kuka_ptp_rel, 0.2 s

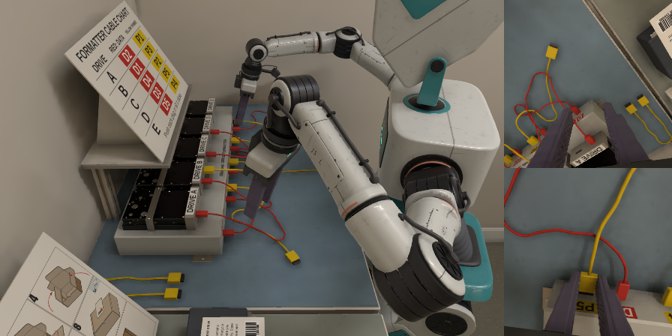R joints 107 41 -109 72 102 -74 13, 619 -284 39, 23 7 -97, -28 96 0, 23. L joints 152 70 -114 114 116 -100 30, 375 320 212, 25 -7 -97, 26 97 0, 44. Torso joints 244. Base. Camera 216 867 722, 24 -77 -60, -96 -29 -1

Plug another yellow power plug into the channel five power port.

R: PTP_REL {A1 -0.49, A2 -1.28, A3 0.34, A4 -2.04, A5 0.23, A6 -0.18, A7 -0.72}
R: GRIP(0.0)
